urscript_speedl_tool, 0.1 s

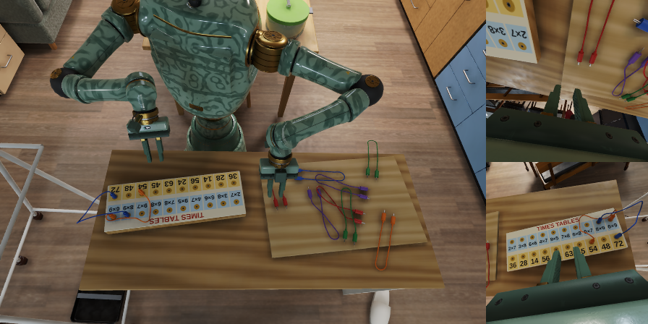R -236 766 406, 7 83 -56, -99 -1 -14, 25. L 139 834 323, 1 89 -46, 100 2 4, 25. Base. Camera 1849, 4 89 46, 100 -4 0

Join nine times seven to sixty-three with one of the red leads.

speedl(in_tool([0.012, -0.020, 0.002, 0.01, -0.09, 0.01]), a=5) # right
rq_move(198) # right
speedl(in_tool([0.065, 0.022, 0.099, 0.00, -0.06, 0.07]), a=5) # left
rq_move(198) # left
set_base([0.000, 0.000, 0.00])
